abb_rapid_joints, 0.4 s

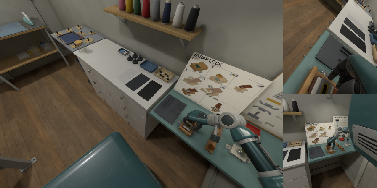R joints 52 29 -71 90 84 -61 -48, 476 47 45, 0 2 -100, -11 99 2, 27, tips 15 17 124, 15 76 125, 7 44 74, -10 41 65, -22 39 59. Torso joints 801. Base. Camera 104 53 655, 41 46 -79, 75 -66 0
MoveAbsJ [51.9,28.7,-70.7,89.9,84.2,-60.9,-47.9], vmax, fine, tool0;
g_MoveTo 27.4;
Set_thumb [15.0,17.2,124.4];
Set_index [15.0,75.8,125.4];
Set_middle [6.5,43.6,74.1];
Set_ring [-9.9,40.6,65.2];
Set_little [-21.6,39.4,59.1];
Set_torso [801.1];
Set_base [0.0,0.0,0.0];

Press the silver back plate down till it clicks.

MoveAbsJ [52.1,28.8,-70.5,90.1,84.6,-61.3,-48.1], vmax, fine, tool0;
g_MoveTo 18.5;
Set_thumb [15.0,22.4,124.4];
Set_index [15.0,70.0,125.4];
Set_middle [5.5,43.6,74.2];
Set_ring [-9.9,40.6,66.6];
Set_little [-21.2,39.4,58.7];
Set_base [0.0,-0.2,0.0];
